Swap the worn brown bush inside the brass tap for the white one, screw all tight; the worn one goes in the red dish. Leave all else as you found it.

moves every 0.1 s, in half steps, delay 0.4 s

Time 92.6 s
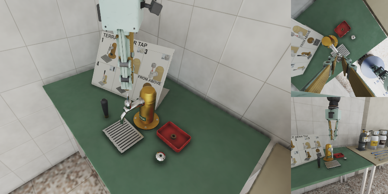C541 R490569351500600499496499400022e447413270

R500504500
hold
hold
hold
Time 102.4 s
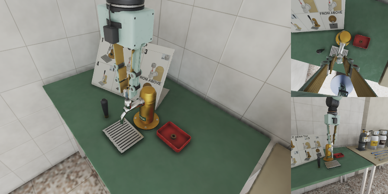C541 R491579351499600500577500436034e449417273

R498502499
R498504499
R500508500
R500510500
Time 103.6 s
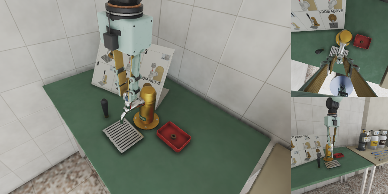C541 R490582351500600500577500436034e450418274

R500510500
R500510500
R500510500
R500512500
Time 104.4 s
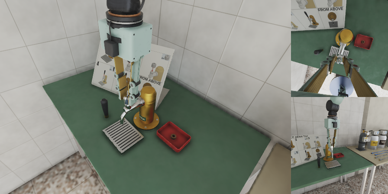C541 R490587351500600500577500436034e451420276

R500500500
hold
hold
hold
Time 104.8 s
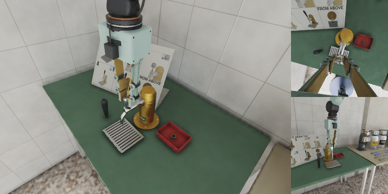C541 R490588351500600500577500436034e451421277

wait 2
R500500500500534500500
R500500500500568500500
R500502500500584500500
R500502500500582500500
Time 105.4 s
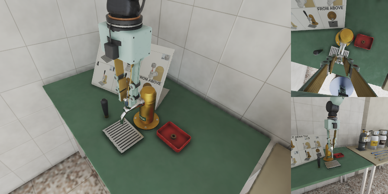C541 R490588351500600500577500436034e451421277

R500502500500582500500
R500502500500582500500
R500502500500584500500
R501502498500584500500
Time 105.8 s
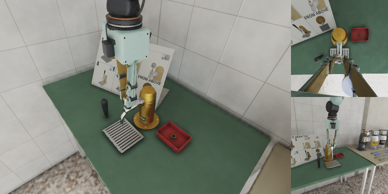C541 R490588351500600500541500409034e451421277

R501502498500584500500
R501502498500582500500
R501502498500582500500
R501502498500582500500
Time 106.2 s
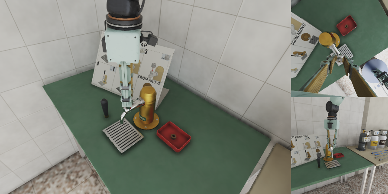C541 R490588351500600500482500402034e451421277

R501502498500584500500
R501502498500584500500
R501502498500584500500
R501502498500582500500
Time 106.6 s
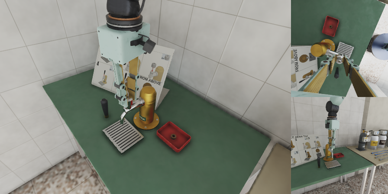C541 R490588351500600500430500429034e451421277

R501502498500582500500
R501502498500582500500
R500502497500584500500
R500502497500584500500
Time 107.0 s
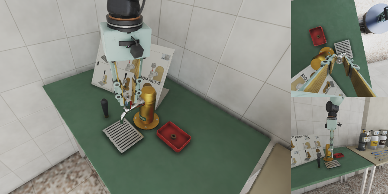C541 R490588351500600500402500482034e451421277

R500502497500584500500
R500502497499582502500
R500502497499582502500
R498502499500584500500
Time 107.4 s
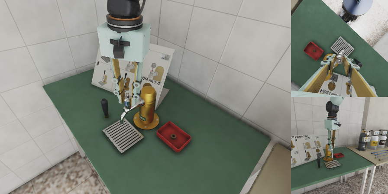C541 R490588351500600500409500541034e451421277

R498502499500584500500
R498502499500582500500
R498502499499582502500
R498502499499584502500
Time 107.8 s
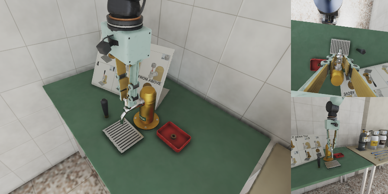C541 R491588351500600500448500585034e451421277

R498502499500584500500
R498502499500582500500
R500502500500582500500
R500502500502584501500
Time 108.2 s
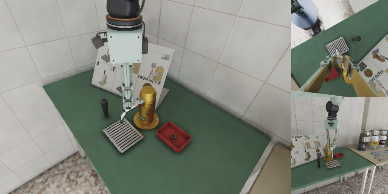C541 R491588351500600500505500600034e451421277

R500502500502584501500
R500502500502582501500
R500502500500582500500
R500502500500584500500
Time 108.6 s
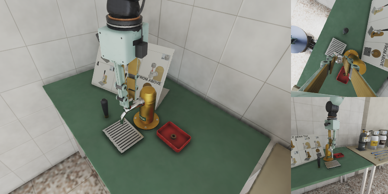C541 R490588351500600500561500579034e451421277

R500502500500584500500
R500502500500582500500
R500502500500578500510
R500502500500550500500
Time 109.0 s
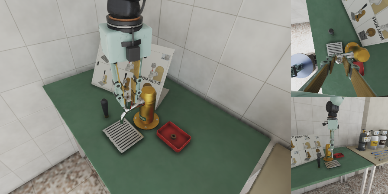C541 R490588351500600500595500531034e451421277

R500502500500514500500
R500500500500466500500
R500498500500432500500
R500500500500416500500
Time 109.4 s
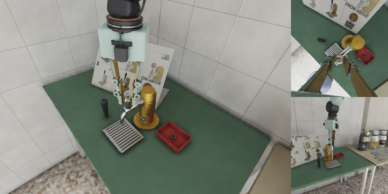C541 R490588351500600500597500474036e451421277

R500500500500416500500
R500500500500416500500
R500500500500416500500
R500500500500416500500
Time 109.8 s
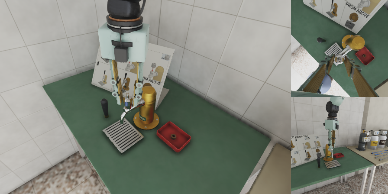C541 R490588351500600500600500502044e451421277

R500500500500418500500
R500500500500418500500
R500500500500418500500
R500500500500416500500
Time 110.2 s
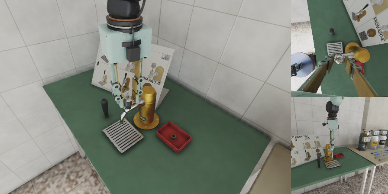C541 R490589351500600500581500559044e451421277

R500500500500416500500
R500500500500418500500
R500500500500418500500
R500500500500418500500
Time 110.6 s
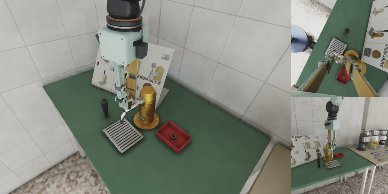C541 R490589351500600500533500594044e451421277

R500500500500416500500
R500500500500416500500
R500500500500418500500
R500500500500418500500
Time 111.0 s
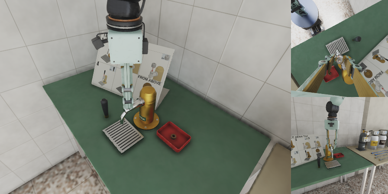C541 R490589351500600500473500596044e451421277

R500500500498418499500
R500500500498416499500
R500500500500416500500
R500500500500418500500
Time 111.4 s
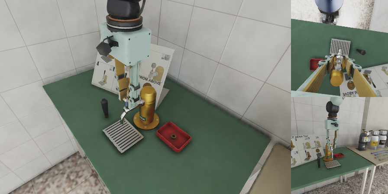C541 R490589351500600500424500564044e451421277

R500500500500418500500
R499500502500418500500
R502500501500418500500
R500500500500416500500
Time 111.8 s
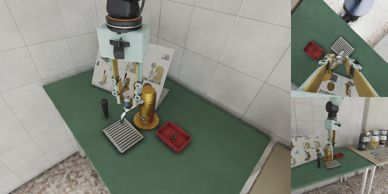C541 R490589351500600500400500509045e451421277

R500500500500416500500
R500500500500418500500
R500500500500418500500
R500500500500416500500
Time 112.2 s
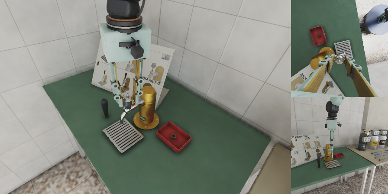C541 R490589351500600500412500452044e451421277

R500500500500418500500
R500500500500418500500
R500500500500418500500
R500500500500416500500
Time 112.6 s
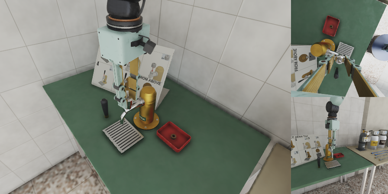C541 R490589351500600500456500410044e451421277

R500500500500416500500
R500500500500418500500
R501500498500418500500
R500500500500424500485
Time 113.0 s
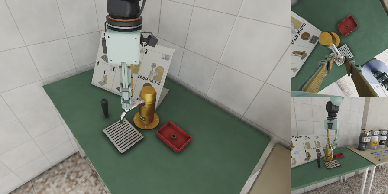C541 R490589351500600500514500401044e451421277

R500500500500454500500
hold
hold
hold
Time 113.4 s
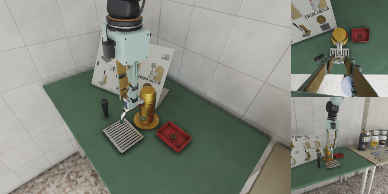C541 R490589351500600500568500426045e451421277

hold
R500500500500534500500
R500500500500566500500
R500500500500582500500
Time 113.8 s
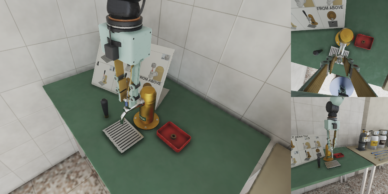C541 R490589351500600500577500436035e451421277

R500500500500584500500
R500500500500584500500
R500500500500584500500
R500500500500582500500
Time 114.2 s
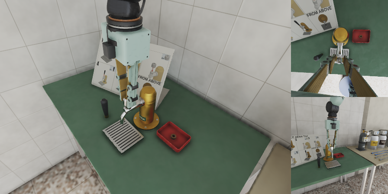C541 R490589351500600500547500412035e451421277

R500500500500582500500
R500500500500584500500
R501500498500584500500
R501500498500582500500
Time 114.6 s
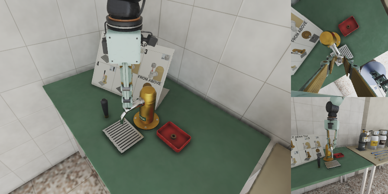C541 R490589351500600500489500401035e451421277

R501500498500582500500
R500500500500584500500
R500500500500584500500
R500500500500582500500
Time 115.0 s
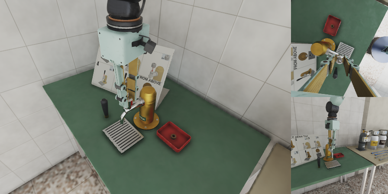C541 R490589351500600500434500424035e451421277

R501500498500582500500
R501500498500584500500
R501500498500584500500
R500500500500582500500
